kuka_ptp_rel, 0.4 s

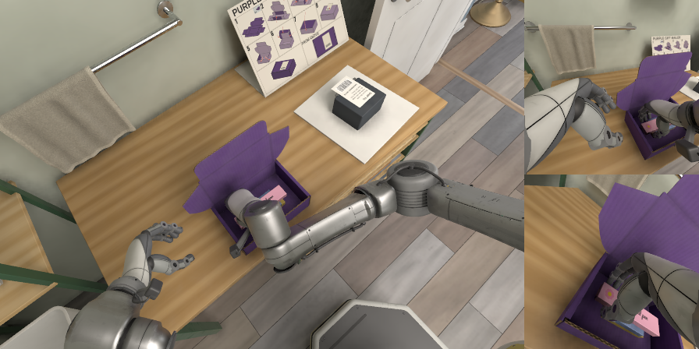R joints 52 12 -65 92 15 -91 78, 637 82 856, 0 0 -100, 100 -1 0, 46, tips 13 19 134, 25 81 136, 7 81 136, -12 81 132. L joints 35 70 -37 122 64 -47 65, 623 234 1004, -4 -57 -82, -100 7 0, 49, tips 13 -18 134, 25 -83 135, 7 -84 135, -11 -85 132. Torso joints 734. Base. Camera 365 145 1627, 40 -21 -89, -62 -78 -9

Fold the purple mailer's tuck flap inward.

R: PTP_REL {A1 1.17, A2 0.48, A3 2.39, A4 3.02, A5 1.59, A6 -3.11, A7 -0.84}
R: GRIP(44.7)
R: SET_thumb({thumb_x 0.5, thumb_y 3.9, thumb_z 0.0})
R: SET_index({index_x 0.0, index_y -1.5, index_z 0.0})
R: SET_middle({middle_x 0.0, middle_y -1.1, middle_z 0.0})
R: SET_ring({ring_x 0.0, ring_y -1.0, ring_z 0.0})
L: PTP_REL {A1 -4.29, A2 -2.24, A3 2.46, A4 -0.59, A5 -4.94, A6 6.97, A7 -0.06}
